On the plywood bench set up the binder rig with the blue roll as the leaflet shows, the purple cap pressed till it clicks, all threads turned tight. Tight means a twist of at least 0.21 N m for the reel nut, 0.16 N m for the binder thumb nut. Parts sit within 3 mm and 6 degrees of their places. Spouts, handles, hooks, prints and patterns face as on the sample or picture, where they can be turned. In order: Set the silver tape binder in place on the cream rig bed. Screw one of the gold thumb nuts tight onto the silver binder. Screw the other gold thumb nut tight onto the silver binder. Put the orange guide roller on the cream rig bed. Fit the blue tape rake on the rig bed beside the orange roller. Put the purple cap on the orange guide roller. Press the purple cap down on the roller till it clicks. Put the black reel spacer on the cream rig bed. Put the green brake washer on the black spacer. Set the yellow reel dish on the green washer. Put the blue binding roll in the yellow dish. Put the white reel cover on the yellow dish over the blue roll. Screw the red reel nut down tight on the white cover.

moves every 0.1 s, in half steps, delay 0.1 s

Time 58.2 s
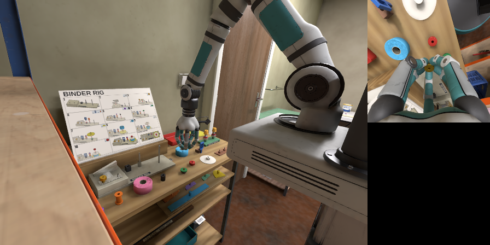C518 R508589429501600500439501421018t500486648i515495647m510515647r490515648l485495646e546437397

R416498433498466502500
R415498435498466502500
R413498439500466502500
R413498441500466502500
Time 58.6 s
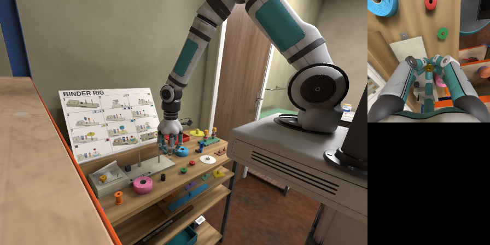C518 R488589414501600500462501407018t500486648i515495647m510515647r490515648l485495646e537440389

R411498442498466502500
R410498444498466502500
R408498444500466502500
R411498442500468500500
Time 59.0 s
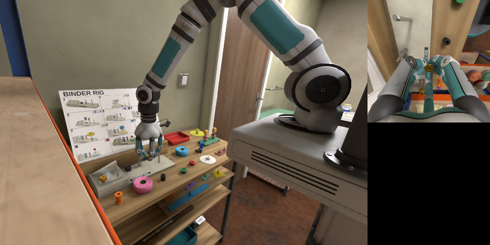C518 R468589401500600500488500401018t500486648i515495647m510515647r490515648l485495646e527445382

R414498445500470500500
R421500452500476502500
R448510467500486502500i482508489l515507490
R474520483
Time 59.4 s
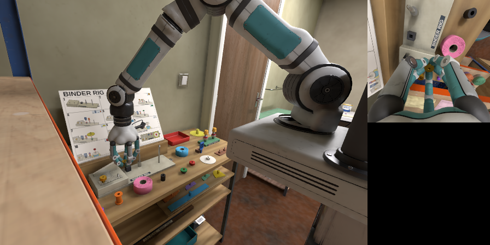C518 R449589389501600501510501400018t500486648i515495647m510515647r490515648l485495646e519453375

R493516493
R500504498498500502500
hold
hold
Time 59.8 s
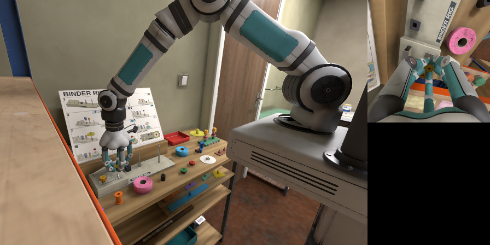C518 R445593386500600500512500401018t500486647i515495647m510515647r490515648l485495646e516457374

hold
R502506502
R502514502
R502516502
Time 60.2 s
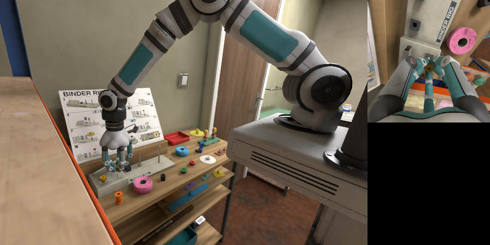C518 R445593386500600500512500401018t500486647i515495647m510515647r490515648l485495646e515458375

R502512502
R504510501
R504510501
R502506500
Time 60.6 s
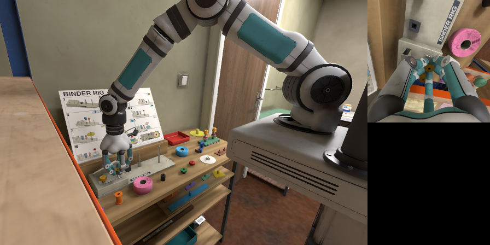C518 R444597387500600500512500401018t500486647i515495647m510515647r490515648l485495646e514460375

R502500500
hold
hold
hold
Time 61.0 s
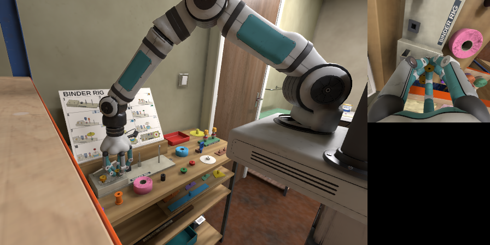C518 R444598387500600500512500401018t500486647i515495647m510515647r490515648l485495646e514460375

R502500498
R504504499500504500500
R504502501500524500500
R502500498500548500500
R502498498502576500500i483509489r512481487l514507491
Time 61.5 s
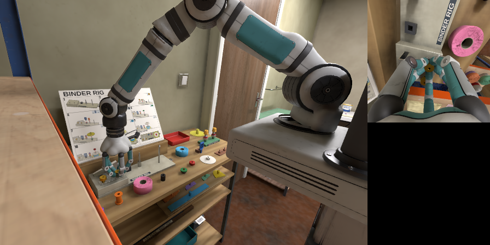C518 R445599387500600500499500400018t500486648i515495647m510514647r490515648l485496646e513461375

R502498496502596500500
R502498496500602500500
R502498496500604502500
R500498498500604502500
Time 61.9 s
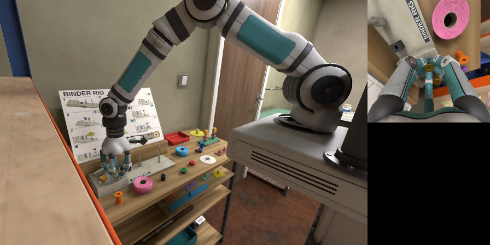C518 R445599387500600500434501425017t500485648i516495647m511514647r490515648l485496646e513461375

R500498498500604500500
R500498498500604500500
R500498498500604502500
R500498498500604502500
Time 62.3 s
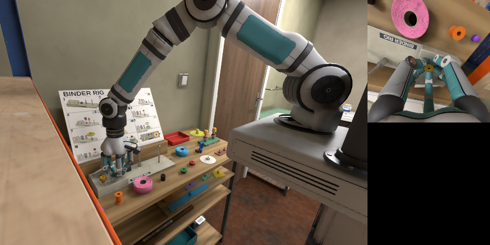C518 R445599386501600500400501494017t500485648i516495647m510514647r490515648l485495646e513461375

R500498500500604500500
R500498500500604500500
R500498500500604502500
R500498500500604502500
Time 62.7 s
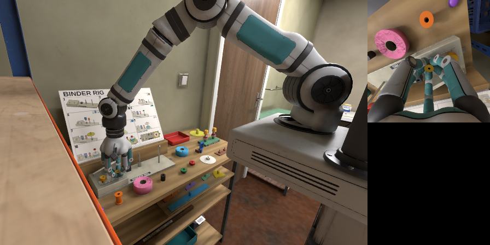C518 R445599386501600500426500567017t500485648i516496647m510514647r490515648l485495646e513461375

R500498502500606500500
R500498502500606500500
R502498502500604500500
R502498502500604500500
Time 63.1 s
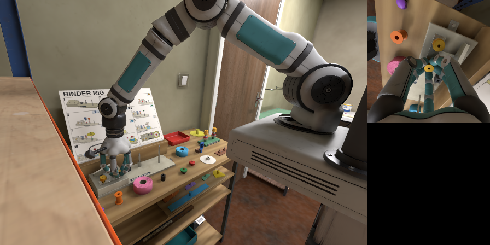C518 R445599386501600500496500600017t500485648i516496647m510514647r490515648l485495646e513461375

R502498502500604500500
R504498502502604500500
R504498501502604500500t500512494i486506492m491487492r510486491l511505494
R504498501500604500500t500504498i495502497m497496497r504495497l504502498
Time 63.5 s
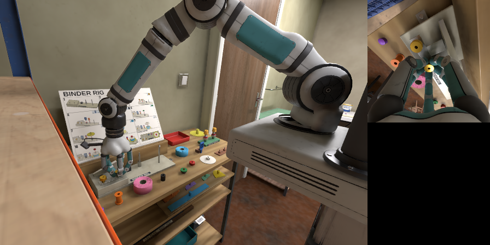C518 R444599386500600500568500573017t500485648i516495647m510514647r490515648l485495646e513461375

R504498501500602500500t500499500i501500500m501500500r499500500l499500500
R504498501500584500500r499500500
R504498501500558500500m500501500r499500500
R504500501500512500500t500500499i500500499r499501499l499500499
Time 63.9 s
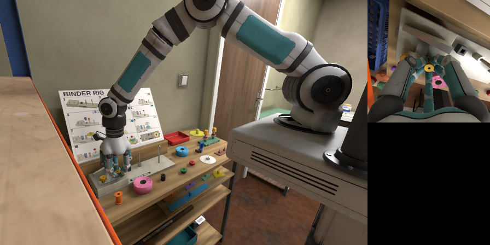C518 R444599386500600500599500514021t500483648i517494648m512515647r489516648l483495646e513461375

R504500501500464500500t500498499i502500499m501503499r498502499l497499499
R504498501500428500500t500493499i505499499m503505499r497504499l494498500
R504498501500406500500t500493499m503504500r498503500l493498501
R502496498500398502500t500496499i502499500m501501500r500501500l496499501
